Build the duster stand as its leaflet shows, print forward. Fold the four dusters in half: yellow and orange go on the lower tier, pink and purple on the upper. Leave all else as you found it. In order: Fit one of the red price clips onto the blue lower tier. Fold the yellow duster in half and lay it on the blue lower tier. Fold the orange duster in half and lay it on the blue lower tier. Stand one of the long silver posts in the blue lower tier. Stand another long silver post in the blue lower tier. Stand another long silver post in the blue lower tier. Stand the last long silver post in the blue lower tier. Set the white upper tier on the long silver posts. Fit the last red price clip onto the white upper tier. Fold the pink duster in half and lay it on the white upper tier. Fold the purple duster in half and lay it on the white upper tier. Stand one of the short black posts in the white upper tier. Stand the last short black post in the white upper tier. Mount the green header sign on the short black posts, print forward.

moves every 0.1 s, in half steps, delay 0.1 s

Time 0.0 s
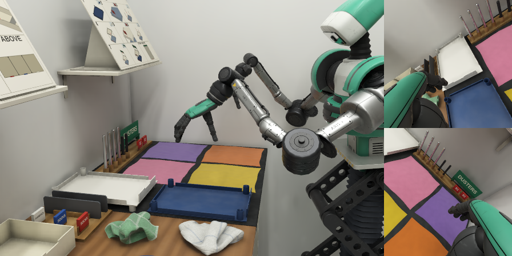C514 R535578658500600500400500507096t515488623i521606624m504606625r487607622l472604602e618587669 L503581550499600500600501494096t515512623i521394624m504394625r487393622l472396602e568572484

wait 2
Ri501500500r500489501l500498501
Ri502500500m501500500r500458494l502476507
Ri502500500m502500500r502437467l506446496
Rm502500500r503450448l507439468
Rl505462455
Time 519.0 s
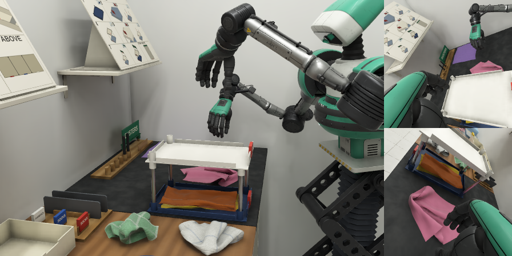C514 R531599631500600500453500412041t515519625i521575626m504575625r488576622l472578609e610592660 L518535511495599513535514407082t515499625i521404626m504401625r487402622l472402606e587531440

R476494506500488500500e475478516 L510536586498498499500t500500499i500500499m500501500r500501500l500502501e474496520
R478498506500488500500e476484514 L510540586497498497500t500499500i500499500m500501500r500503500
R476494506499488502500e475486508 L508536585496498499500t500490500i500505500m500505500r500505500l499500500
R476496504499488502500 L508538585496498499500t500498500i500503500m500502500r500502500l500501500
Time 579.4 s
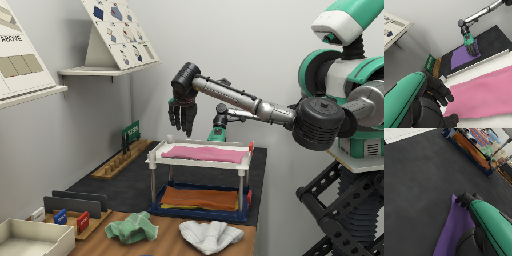C514 R531637659498600499474499403096t515463605i521630607m503631608r487631604l469625583e612591661 L496567525498598520509521403021t515471624i521436625m504435625r487435622l472433609e569547458

R540514484
R535514486
R528514487t506502501m506495502
R522514489
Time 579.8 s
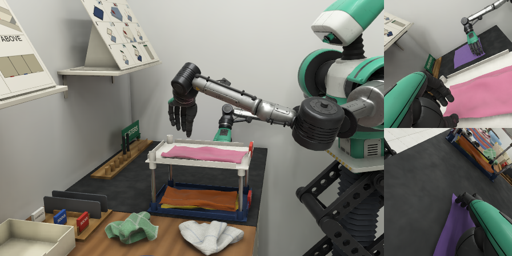C514 R537637657498600499474499403096t514463605i521630607m503631608r487631604l469625583e619592661 L496568525498598520509521403021t515471624i521436625m504435625r487435622l472433609e569547458

R516514494
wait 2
Rm506496503
R511514497
R514514495
R519514493
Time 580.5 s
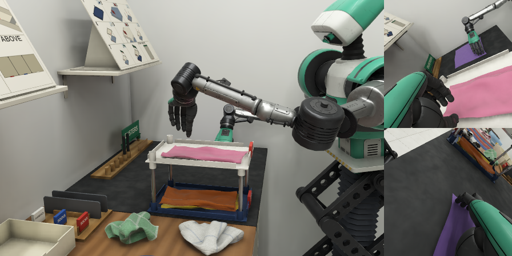C514 R538637656499600499474499403096t514463605i521630607m504631608r487631604l469625583e621593660 L496567525498598520509521403021t515471624i521436625m504435625r487435622l472433609e569547458

R523514490t506502501m506495503e517510490
R528514487
R533514484
R540514482
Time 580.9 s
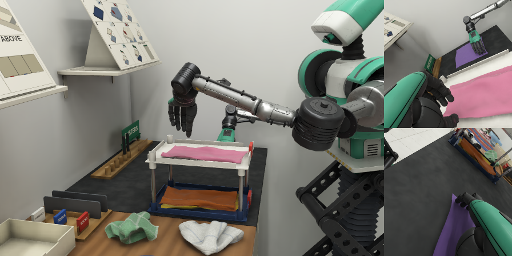C514 R541637655498600499474499403096t514463605i521630607m504630608r487631604l469625583e624594659 L496568525498598520509520403021t515471624i521436625m504435625r487435622l472433609e569548458

R545514479
R549514478
R550514476t506502501
R550514476
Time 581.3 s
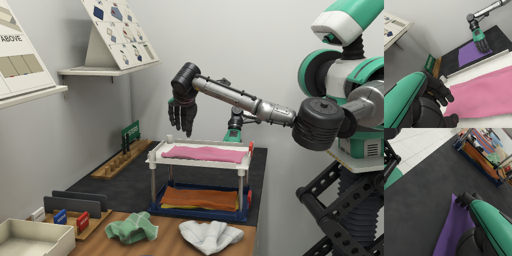C514 R548637651498600499474499403096t514463605i521630607m504630608r487631604l469625583e631595658 L496567525498598520509521403021t515471624i521436625m504435625r487435622l472433609e569548458

R552514477
R552514477m506496504
R547514477
R543514478499498496500
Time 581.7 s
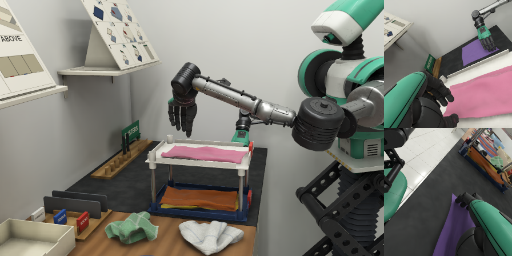C514 R556637647498600499474499403096t514463605i521630607m504630608r487631604l469625583e640595655 L496568525498598520509521403021t515471624i521436625m504435625r487435622l472433609e569548458

R538514483
R533514486
R528514487t507502501m506495503
R523514490
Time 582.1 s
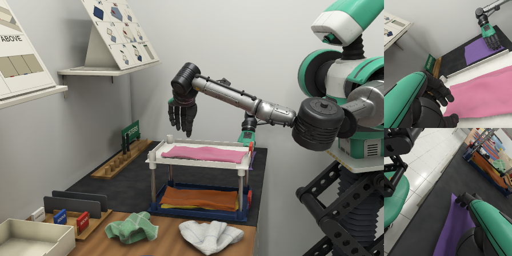C514 R562637644498600499474498403096t514463605i521630607m504631608r487631604l469625583e645594653 L496568525498598520509521403021t515471624i521436625m504435625r487435622l472433609e569548458

hold
R514514495
hold
hold
R511506497 L506494510
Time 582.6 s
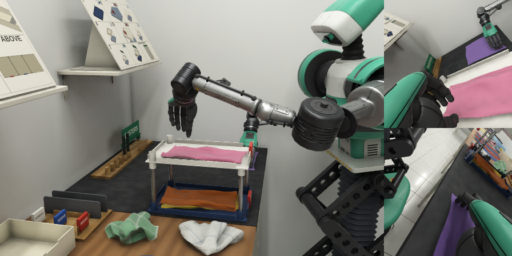C514 R563637643498600499474498403096t514463605i521630607m504631608r487631604l469625583e647594652 L496568525498598520509520403021t515471624i521436625m504435625r487435622l472433609e569548458

R511498497m506495502 L511490522t500501500i500499500m500499500r500499500l500499500e498490499
R506484500m505495502 L517486536498502501500
R500472500 L523484545496504501500t500501500i500498500m500499500r500498500l500498500
R491464502t498499499m500502499 L530482558496504499500t500501500i500499500m500499500r500499500l500499500
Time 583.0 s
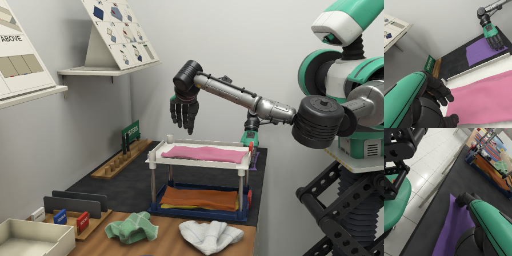C514 R565636643500600498475498403096t519465607i522629607m509627610r487631604l469625583e647594652 L498566529498598520508520402022t515472624i521435625m504435625r487434622l472432609e568546458

R485464502t496498499m498504498 L534480567496504499500t500502500i500498500m500498500r500498500l500498500
R471462501t496498499m497504498 L541482579494504498500i500499500r500499500
R456460501m496502499 L549484590494506500500t500502500i500498500m500498500r500498500l500498500
R440462499 L550488592494506500500e482482530
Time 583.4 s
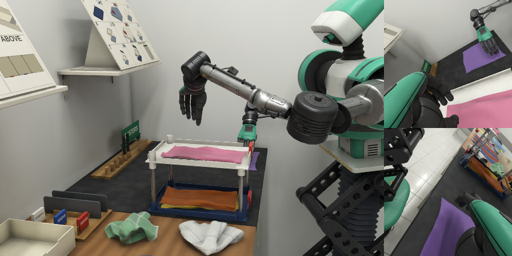C514 R561628643500600499475499403096t516464606i521629607m507630609r487631604l469625583e644593655 L505562543499599516506516402025t515473624i521433625m504433625r487432622l472430609e566544462

R430468498 L551490590494506500500t500502500i500498500m500498500r500498500l500498500
R424474496 L550494586494506498500
R423480494 L552496584494506498500t501502500i500498500m500498500r500498500l500498500
R425486493e425496509 L551498582496504501500
